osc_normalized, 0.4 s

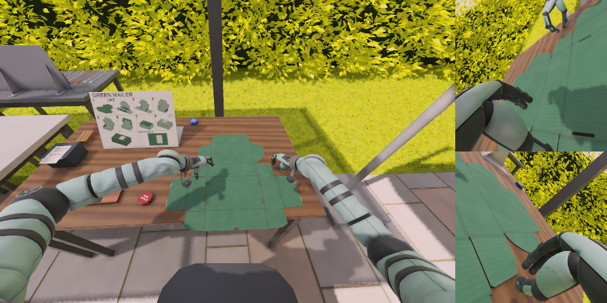R 571 -233 38, 22 12 -97, 85 46 25, 13, tips 13 29 103, 18 52 104, 4 55 104. L 515 103 76, 14 -9 -99, -71 68 -17, 77, tips 13 6 105, 18 -84 106, 3 -84 106. Base. Head 0 42. Camera 116 0 620, 69 0 -73, 0 -100 0

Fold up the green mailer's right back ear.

[0.010, 0.018, 0.014, -0.006, 0.001, 0.459, 0.49, 0.000, -0.003, 0.002, 0.000, -0.004, 0.000, 0.000, -0.012, -0.005, -0.227, -0.497, 0.115, 0.117, 0.112, -0.713, -1.00, 0.000, 0.000, 0.000, 0.000, -0.010, -0.001, 0.000, 0.000, 0.000, 0.000, 0.000, 0.000, 0.000, 0.000]
